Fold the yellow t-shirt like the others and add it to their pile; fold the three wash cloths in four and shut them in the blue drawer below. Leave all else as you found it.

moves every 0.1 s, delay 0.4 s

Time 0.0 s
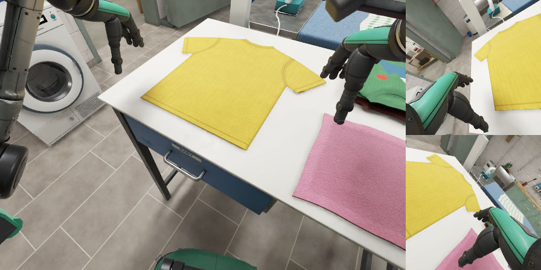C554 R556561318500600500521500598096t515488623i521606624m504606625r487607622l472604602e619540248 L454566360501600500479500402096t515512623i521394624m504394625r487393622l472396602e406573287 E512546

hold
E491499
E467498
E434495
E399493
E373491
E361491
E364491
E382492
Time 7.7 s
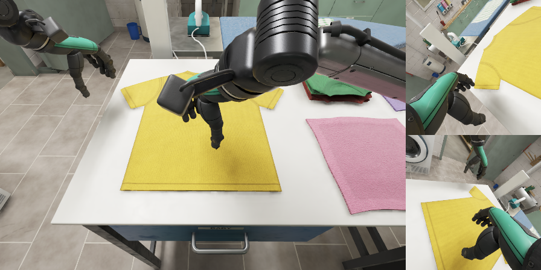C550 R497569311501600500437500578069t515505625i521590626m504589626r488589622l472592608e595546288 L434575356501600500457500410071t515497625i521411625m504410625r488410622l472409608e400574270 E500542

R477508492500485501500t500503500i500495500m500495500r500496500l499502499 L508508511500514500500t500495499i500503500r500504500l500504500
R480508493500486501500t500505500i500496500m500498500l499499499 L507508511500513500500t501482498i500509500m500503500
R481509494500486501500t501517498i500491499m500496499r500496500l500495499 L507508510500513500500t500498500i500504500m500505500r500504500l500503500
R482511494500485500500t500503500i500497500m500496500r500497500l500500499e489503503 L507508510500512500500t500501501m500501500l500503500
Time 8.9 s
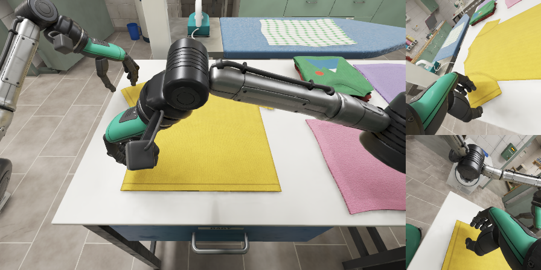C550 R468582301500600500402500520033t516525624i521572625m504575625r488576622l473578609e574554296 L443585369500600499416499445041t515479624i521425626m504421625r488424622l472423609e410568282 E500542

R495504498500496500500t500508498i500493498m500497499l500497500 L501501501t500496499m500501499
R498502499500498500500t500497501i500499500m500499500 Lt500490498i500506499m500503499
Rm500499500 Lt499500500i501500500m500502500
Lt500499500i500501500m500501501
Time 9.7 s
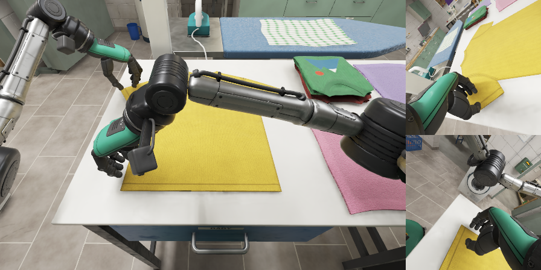C550 R462587300500600500400500501029t515525624i521569625m504570625r488570622l472572609e568557296 L444587372500600499411499454026t515473624i521433625m504430625r488430622l472428609e413566286 E500542

R500504500 L500503500
R501507499 L501506500
R501508499 L501508500
R501509499 L501509501
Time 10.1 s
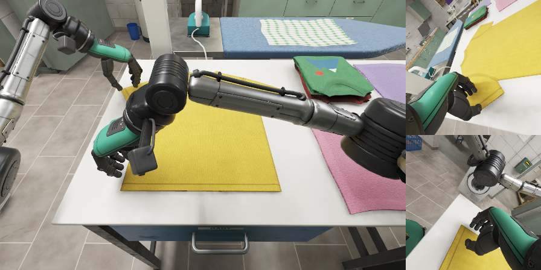C550 R462587300500600500400500501030t515525625i521569625m504570625r488570622l472572609e568557296 L444587372500600499411499454030t515475624i521431625m504431626r488430622l472428609e413566286 E500542

R501509500 L501509501
R501507500 L501507501
R501504500 L501505500
R500502500
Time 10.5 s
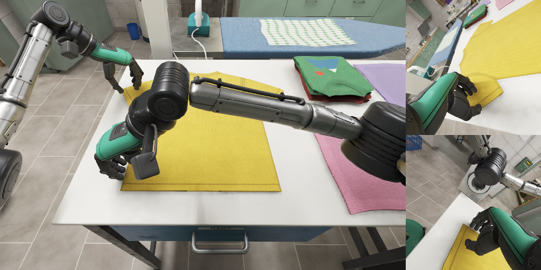C550 R463590300500600500400500501030t515525625i521569625m504570625r488570622l472572609e569558295 L444590372500600499411499454030t515475624i521431625m504431626r488430622l472428609e413567285 E500542

hold
hold
hold
R500502500t499500500 L500502500
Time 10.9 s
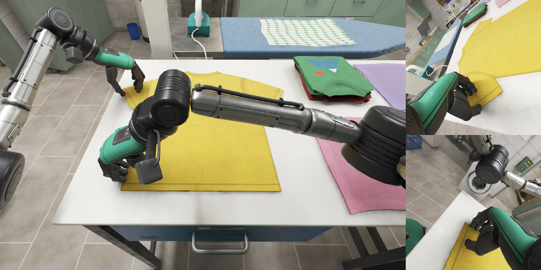C550 R463593300500600500400500501030t515525625i521569625m504570625r488570622l472572609e569559295 L445593372500600499411499454030t515475624i521431625m504431626r488430622l472428609e414568285 E500542

R500503500 L500503500
R500503500 L500503500
hold
R500503500
Li500500501
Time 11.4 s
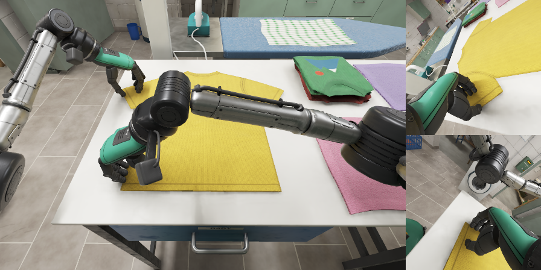C550 R463593300500600500400500501030t515524625i521569625m504570625r488570622l472572609e569560295 L445593372500600500411500454030t515475624i521431625m504431625r488430622l472428609e414568285 E500542

Rt500502500i500498500m500498500r500498500l500498500 Lt500498500i500501501m500502500r500502500l501502500
R501503500t501508499i500497500r500494500l500495500 L500502500t500495499i500501500m500501500r500506500l501506500
Rt501518495i500492498m500496499l500495500 L501502500t501485497i500506498m500504499r500506500l500506500
R502503500t503529490i500486496m500493498r500495500l500496500 L502503501t502476493i500512497m500507498r500505500l500505500
R502503500t504531486i499483494m500491497l500497500 L502502501t503471488i499516495m500509497
R504501500i499487496m500492498r500497500l500497500 L502501501t503476488i499514495m500508497r500503500l500503500
R504501500t503518491i499487495m500494498r500497500l500497500 L503501502t502482491i499513495m500507498r500503500l500503500
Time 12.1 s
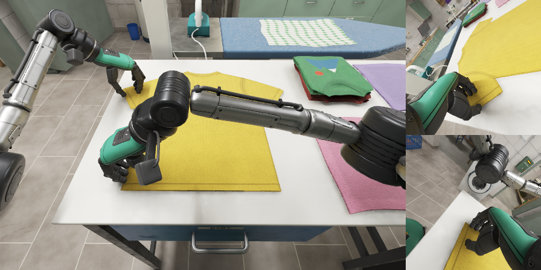C550 R463593300500600500400500501027t515526624i521567625m504568625r488568622l472570609e569560295 L445593372500600500411500454027t515474624i521432626m504432625r488432622l473430609e414568285 E500542

R504501500t503518491i500485495m500495499r500497500l500497500 L503501502r500503500l500503500
R504501500t503519491i500484495m501495499r500497500l500497500 L503501502t503482491i500515495m500506499r500503500l500503500
R504501500t503520490i499482494m501494499r500497500l500497500 L503501502t503480489i500517494m500507498r500503500l500503500
R504502500t503521489i499481493m501493498r500497500l500497500 L503501501t503479489
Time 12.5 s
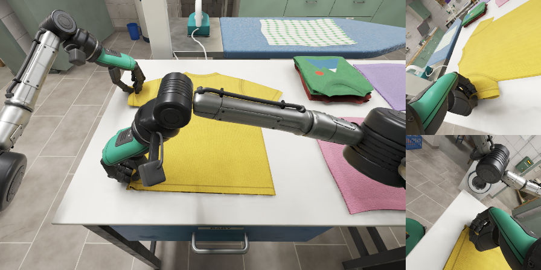C550 R464593300500600500400500501000t516546618i520560623m504560623r488562622l472565609e571560295 L446594373500600500411500454000t516454619i520440623m504440623r488438622l472436609e414568285 E500542

Rt503522488i499480492m500492497r500497500l501497500 Lt503478488i499518493m501507498r500502500l500502500
Ri499479492m500492497r500497500l501497500 Li499519493m501507498r500502500l500502500
L501501501500501500500t503477487m501508497r500502500l500502500
Rt503522487m500492497l500498500 Li500520492r500502500l500502500
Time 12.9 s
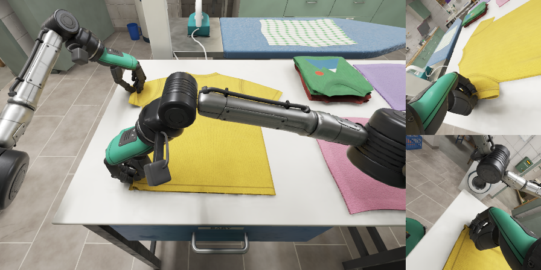C550 R465593300499600500400499501000t516548619i521560625m504559623r488559622l472561610e572560294 L447593374500600500411500453000t517453619i521440624m504443623r488442622l472440609e415568286 E500542

Rt503523487i498478492m500492497r500498500 Lt503476487m500508497r500502500l500502500
Ri498478491 L501502500i498520492
Rt504524486m501491496l500499500 Lt502476486m500509496r500502500l500501500
Rt505525486i502477491r500499500 Lt502475486i497520492l500501500
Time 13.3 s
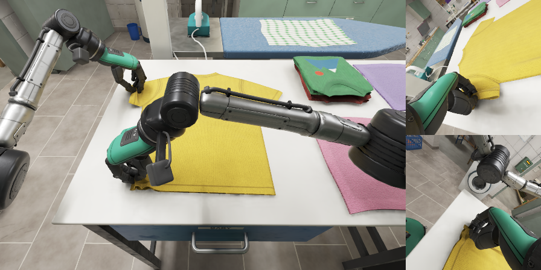C550 R466593300499600500400499501000t516548620i522560625m504558624r488555622l473557610e572560294 L447593374500600500411500454000t516453620i520440625m504444624r488444622l472442609e415568286 E500542

Li499521491
hold
Rl500499500 Li498522491m501508496r500501500l500501500
Rt506526485i503477490r500499500 Lm501509496
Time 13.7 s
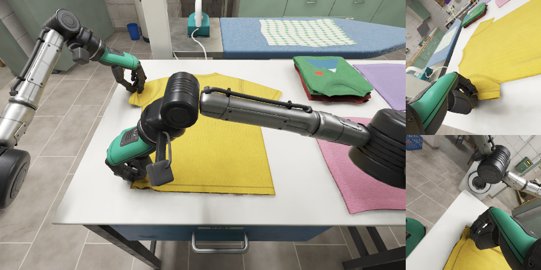C550 R466593300499600500400499501000t513547620i516560625m504557624r488554622l472556610e572560294 L447593374500600500411500454000t516453620i520441625m504445624r488446622l472444609e416567286 E500542

Rm500491496
Lt506475485
Ri494482492m501490496l500499500 Lt506474485l501501500
Ri493485493r500499499
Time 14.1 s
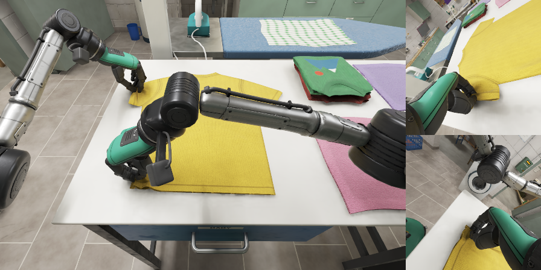C550 R466593300499600500400499501000t514547620i517560626m504557624r488553622l472555610e572560295 L447593374500600500411500454000t513452620i517440625m503445624r488448622l472445609e416568286 E500542

hold
Ri493485493
Rt506524486i495483492m500489495r500499500
hold
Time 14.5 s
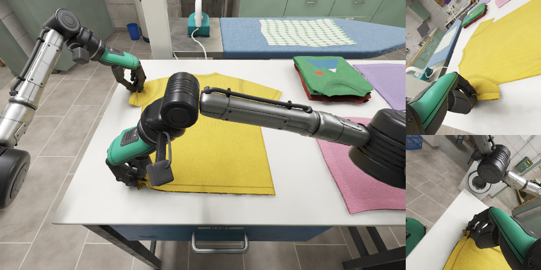C550 R466593300499600500400499501000t515549620i527553624m504557625r488553622l472554610e572560294 L448593374500600500411500454000t513452620i517440625m503445624r488448622l472446609e416568286 E500542

hold
Rm501488495
Rt507524486r500499500l500499500
R500501501 L500500500
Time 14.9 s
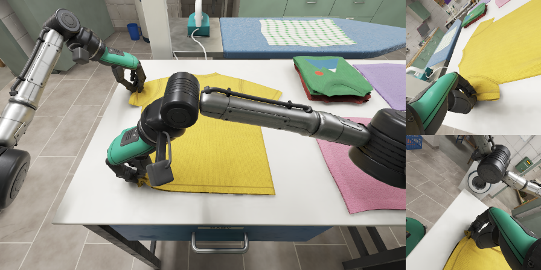C550 R466593300500600500400500501000t512550620i523553625m504558625r488552622l472553610e572560294 L447593374500600500411500454000t513452620i517440625m503445625r488448622l473447609e416567286 E500542

R501499500500500500500 L502495500500501501500
R501495500500500502500t507525486 L504488500500503502500r500501500
R502491500500500503500 L507480500501505503500
R504488499500500504500m501487494 L509476499501506503500
R505488498500500504500t507524485r500499500 L511476499501506503500
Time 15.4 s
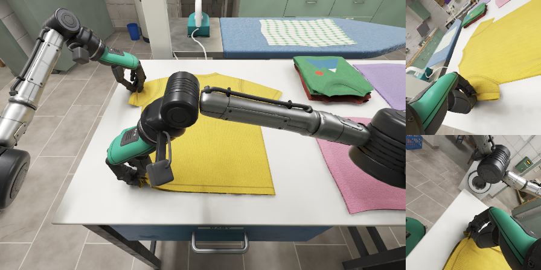C550 R466593300500600500400500501000t513550620i525551624m504558625r488552622l472553610e572560294 L448593373500600500411500454000t513452620i517440625m503445625r488448622l473447609e416567286 E500542

R505490498500500504500m500486494 L513479499500506504500
R505492499500500504500 L515482500501507504500
R507494500500500504500 L519484500502508504500
R509494499500500505500e515499495 L522484499502509503500
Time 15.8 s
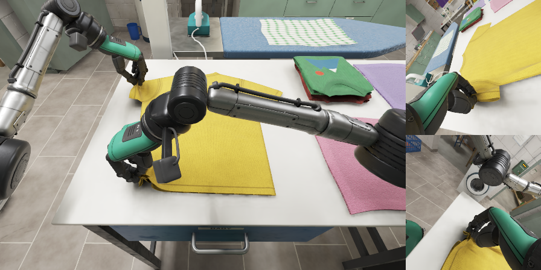C550 R467589300495600500400495501000t513551620i525552624m505559626r488551622l472552610e575560294 L450585373496600501408496461000t513452620i517440625m503445625r488449622l473447609e417564288 E500542

R510494499500500505500 L527485499502509503500
R511495499500500505500 L529486499502509504500
R511496499499500505500 L529489499502509504500
R511497499500500505500 L529493499502509503500
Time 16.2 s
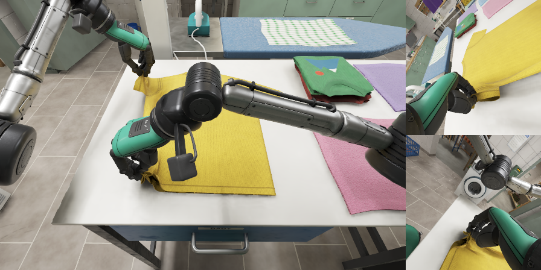C550 R469586299489599500401489501000t512551620i525551624m503559626r488551622l472552610e579560292 L457578373490599504405492470000t513452620i517440625m503445625r488449622l473447609e421559292 E500542

R510499500500500505500 L528497499503510503500
R510500500500500506500 L528501499503510503500
R510501500500500506500 L529504499502510503500e512491504
R510502499500500506500 L530507499502510503500e512490504
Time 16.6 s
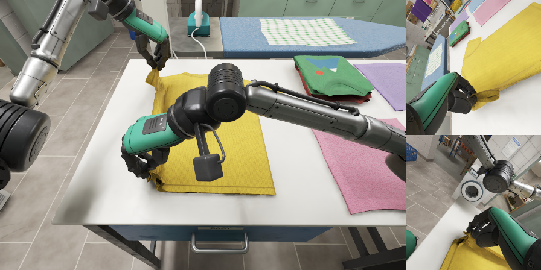C550 R473584299482598500402482501000t512551620i525551624m503559626r488550622l472552610e586560289 L468572373486599508402487483000t513452620i517440625m503445625r488449622l473447609e427555295 E500542

R510503499500500506500 L529509499502509503500
R510503500500500505500 L528511499502509503500
R509503500500500505500 L526512499502508503500i503523490m501510495
R508503500500500505500 L524511499502508502500
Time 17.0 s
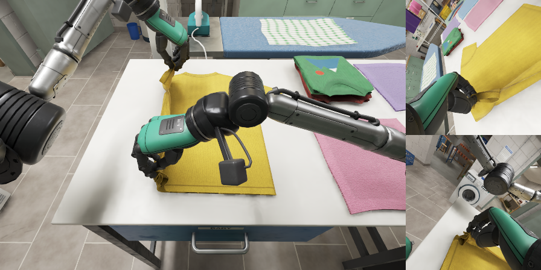C550 R477584299474597501403474501000t512551620i525551624m503559626r488550622l472552610e592562284 L480573373483598513402483496000t513452620i517440625m503445625r488449622l473447609e433552298 E500542

R507505500500500505500 L521513499501507502500
R507505500499500504500 L519514499501505502500
R506506499500500504500 L517516500501504502500m502509496
R505506499500500504500 L516518500500504502500
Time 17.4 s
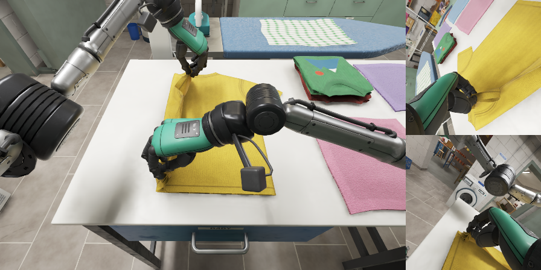C550 R481586299466594501406466501000t512551620i525551624m503559626r488550622l472552610e599565277 L493578373480596519403478509000t515452621i519440626m503445625r488449622l473447609e442550299 E500542

R505506499500500503500 L513516499500503501500
R504504500500500503500 L509512499500502501500
R502503500 L505507499
hold
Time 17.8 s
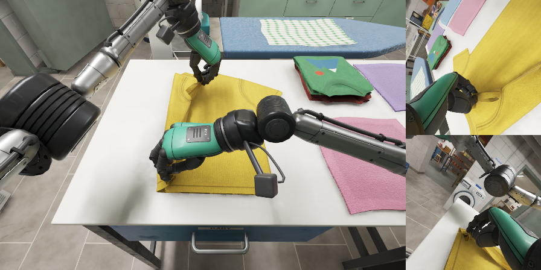C550 R483588299461592501408461501000t512551620i525551624m503559626r488550622l472552610e602566274 L499584373479595521404475515000t515452621i520440626m503446625r488449622l473447609e447550299 E500542

hold
L500500500
hold
hold
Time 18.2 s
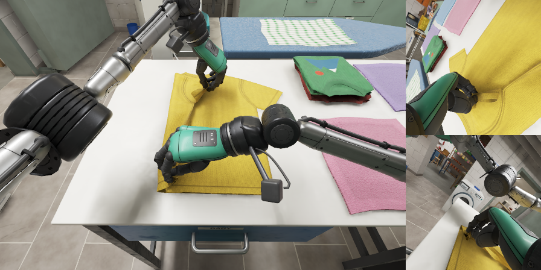C550 R485589299458591501409458501000t512552620i525551624m503559626r488550622l472552610e604567271 L502588373478595521405474518000t516452621i520440626m504446625r488449622l473447609e451550299 E500542

Rt507523487 Li500523490
R501499499500500499500t506513493i495490495m501490495r500502500l500502500 L501499500t503484492i500517494m500505497r500498500l499498500
R502499499500500498500t504494502i496501500m501497498r500508500l499507500 L503499500500500499500t501502501i502506498m500498500r500493500l500494500
R503499500500500497500t503485505i497505501m501498499l499507500 L504499500500500498500t500512504i502502500m500496501r500492500
R504499500500500497500t504477505i499512501m501504499r500511500l501511500 L504499500500500498500t499520504i501495500m501489501r500489500l499490500
R504499500500500497500t505483504i498506501m501500499r500503500l501503500 L503499500500500498500t499514503i500499500m500495501r500497500l500496500
R504499500500500496500t502489501i499508500m500506500r500506500l501506500 L504499500499500497500t500510501i500494500m500494500r500494500l500493500e498496501
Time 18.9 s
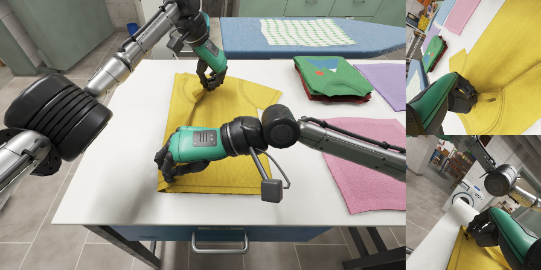C550 R485589299458591501409458501000t512552620i525552624m503559626r488551622l472553610e604567271 L503589373478595521405474517000t515452621i519440626m504446625r488449622l473446609e451550299 E500542

R504498500500500495500t500498500i500502500m500502500r500502500l500502500 L504499499498499497500t500501500i500499500m500500499r500499500l501498500e498494501
R504498500500500495500t499496500i500506500m500507500r500507500l500508500 L504498500498499497500t500505500i500494500m500494500r500493500l500493500e501494501
R504497500500500494500t499500500i500501500m500502500r500502500l500503500 L505497500498498497500t500500499i500499500m500499500r500499500l500499500e503494501
R506497499500500494500t500494500i500506500m500507500r500507500l500507500 L506497500498498497500t500505500i500494500m500494500r500494500l500494500e503494501
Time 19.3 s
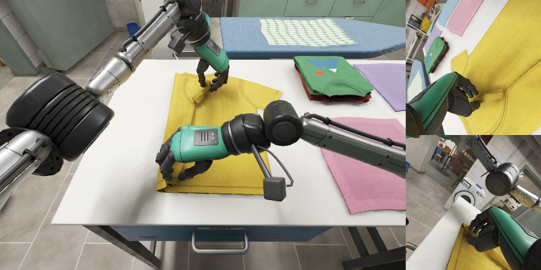C550 R486589299462592501408462501014t515532625i521561625m504561625r488562622l472563610e605565272 L504588373481596521404477518016t515469625i521438626m504437626r488438622l472437609e452550299 E500542

R507496500500500494500i500505500m500506500 L506496500498497497500t500505500i500494500m500495500r500494500l500494500e502494502
R509494500500501494500i500505500 L507493499498497497500m500495500
R511489501499501493500 L507489498497496497500t500503500
R514484502500502493500t500499500 L508485497497496496500e498493501
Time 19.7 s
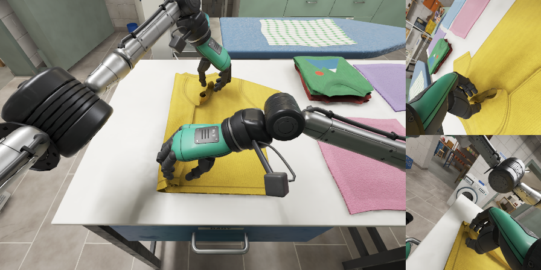C550 R488589299469595501405469501024t515527625i521566625m504566625r488567622l472569610e604563273 L506588373484597518403481517024t515473625i521434626m504434626r488433622l472432609e452547299 E500542

R516481502500504493500 L508482496497495496500e495492502
R516480502499504493500 L507481495498495497500e494494501
R515480503499504494500 L507481494498496497500e496496500
R512484502500503495500 L505485496498497497500
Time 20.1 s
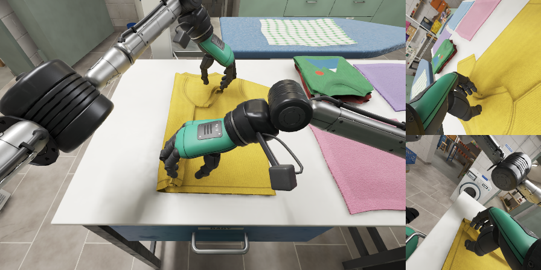C550 R493585299479598500402479502034t515523625i521572625m504572625r488572622l472573610e605559275 L510584372488598513402487512034t515477625i521428626m504429625r488428622l472426609e453544299 E500542

R509490501500502497500 L503490497
R504494501 L502494499499499499500
L501498499500499500500
L500500500
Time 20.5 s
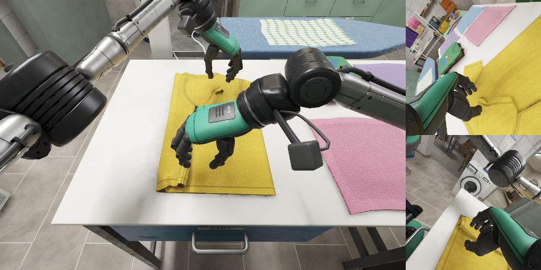C550 R499578300487599501401487508034t515522625i521572625m504572625r488572622l472573610e607554275 L513578370492599510401491507035t515478625i521428626m504428625r488428622l472426609e451543300 E500542

R500500500
hold
R502500500500501499500i500499500m500499500 L499499499i500501500r500501500l500501500
R508500501 L496499498500500499500
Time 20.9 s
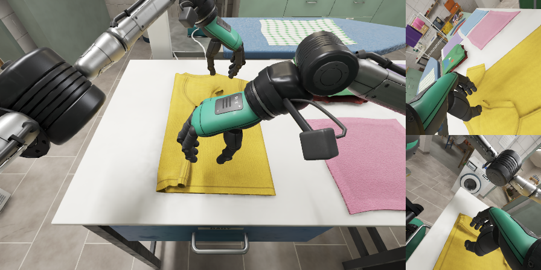C550 R502575301489599501401489509034t515522625i521572625m504572625r488572622l472573610e608552275 L514575369493599509400493505035t515478625i521428626m504428625r488427622l472426609e451542300 E500542

R517499504500501498500t500501500m500499500r500499500 L492498496499499499500t500499500m500501500
R530498507499503497500m500499500 L487497493498499498500r500501500
R541498510499504495500m501500500l500499500 L483496490498499497500i500501500r500501500l500501500
R548498513499505495500i500499500m500499500 L481496488498498497500t500499500m500501500
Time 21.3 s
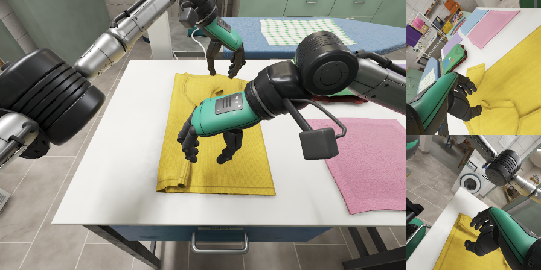C550 R502575301490599501401490510034t515522625i521571625m504572625r488572622l472573610e608552275 L514575369493599509400493504034t515478625i521429626m504428625r488428622l472426609e451542300 E500542

R549497516499505495500t500501500m499500500r500499500l500498500 L481495486497498497500t500498500i500501500r500501500l500501500
R545498518499505496500i500499500m500499500 L485496484497499497500t500499500m500501500l500501500
R539499519499505497500i500499500m500499500 L489498482498499498500
R531500523500506498500 L495499478498499499500
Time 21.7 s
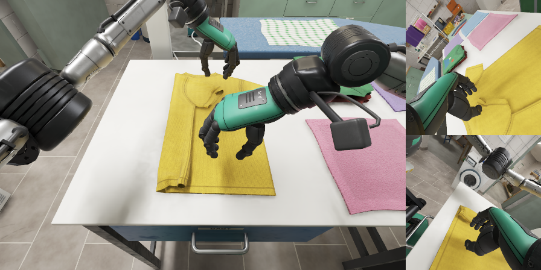C550 R513575304494600501401494514032t515523625i521571625m504571625r488571622l472573610e614549268 L509574367496600507400496503033t515477625i521430626m504429625r488429622l472427609e444546300 E500542

R525500528500506499500 L499500474498500500500
R521501534500506499500e498499506 L502501468e481512493
R520502539500506499500e495500512 L503502462498500500500e479513491
R519503544500507499500 L503502457498500500500
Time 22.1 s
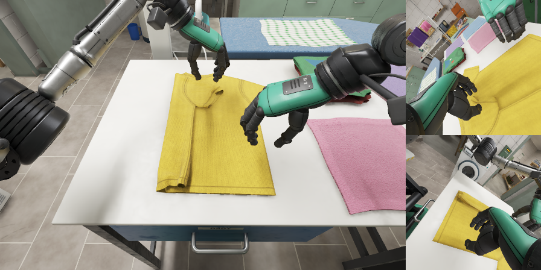C550 R532574311499600500402499521031t515524625i521570625m504570625r488570622l472572610e621545258 L503573360500600504400500501031t515476625i521430626m504430625r488430622l472428609e433552298 E500542

R517504546501507500500 L504502454498500500500
R515505545501506500500 L505502454
R512505543501506500500 L506503456
R509504538501505499500 L507503461
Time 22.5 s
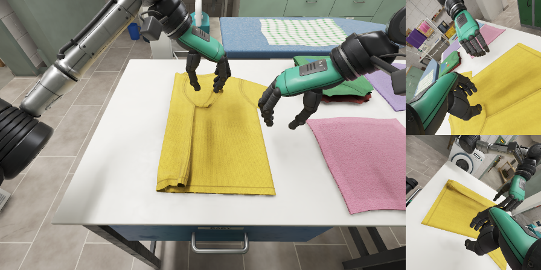C550 R542574324500600499404500529030t515524625i521569625m504569625r488570622l472572610e620544259 L503573347500600502400500501030t515476625i521430626m504430625r488430622l472428609e425557294 E500542

R506505533501504499500 L508504466498500500500
R503505527501504500500 L510505470
R501507523501503500500 L513507474
R501508520501503500500 L517509476
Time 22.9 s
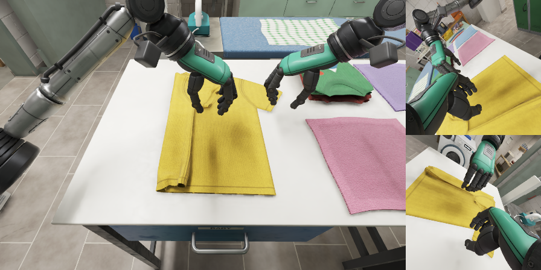C550 R548576343500600499408500538030t515524625i521569625m504569625r488570622l472572610e615547268 L505574328500600501400500501030t515476625i521430626m504430625r488430622l472428609e418563289 E500542

R501510519500502500500 L522511476
R501511519500502500500 L525513476
R501511518500502500500e491499509 L526514478
R501511516501502500500e492499508 L526514480
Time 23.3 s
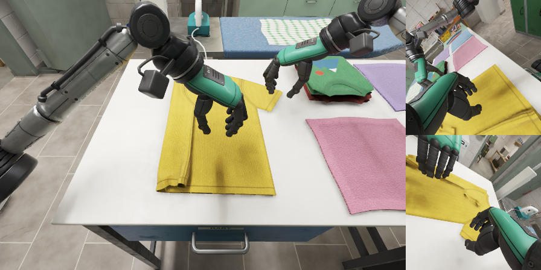C550 R550579356500600500410500543030t515524625i521569625m504569625r488570622l472572610e609549276 L510577314500600500400500501030t515476625i521430626m504430625r488430622l472428609e418567287 E500542

R501510514501502500500 L525513482
R500510512 L523512484
R500508510 L520511487
R500505507501501499500 L515508491
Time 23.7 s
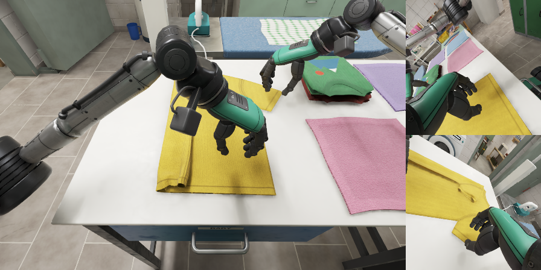C550 R551584363500600499411500546030t515524625i521569625m504569625r488570622l472572610e605549279 L519582306500600499400500501030t515476625i521430626m504430625r488430622l472428609e422570287 E500542

R500503504 L510505494
hold
hold
hold
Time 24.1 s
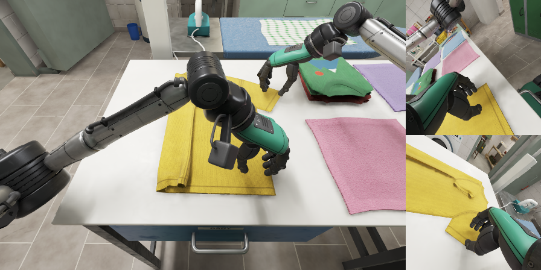C550 R551588368500600500412500547030t515524625i521569625m504569625r488570622l472572610e602550282 L528587299500600500400500501030t515476625i521430626m504430625r488430622l472428609e428573288 E500542

R500500500 L500500499
hold
R500501500 L500501499
R500503500 L500503500
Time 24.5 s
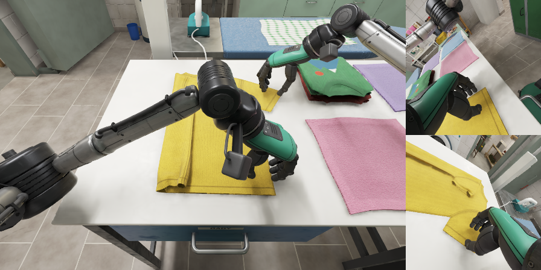C550 R551589369500600500412500548030t515524625i521569625m504569625r488570622l472572610e601551282 L531588298500600500400500501030t515476625i521430626m504430625r488430622l472428609e430574288 E500542

R500505500 L501506499
R500507500 L501508499
R500508499 L501508499
R500508499 L501508499
R500506500 L501506499
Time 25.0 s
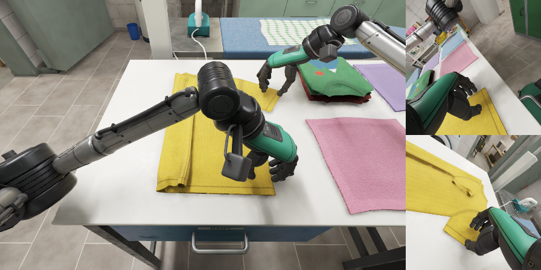C550 R551589369500600500412500548030t515524625i521569625m504569625r488570622l472572610e601551282 L531589298500600500400500501030t515476625i521430626m504430625r488430622l472428609e430574287 E500542

R500504500 L501505499
hold
hold
Rt500503500i500498500m500498500r500498500l500498500 Lt501497500i500502500m500502500r500502500l500502500
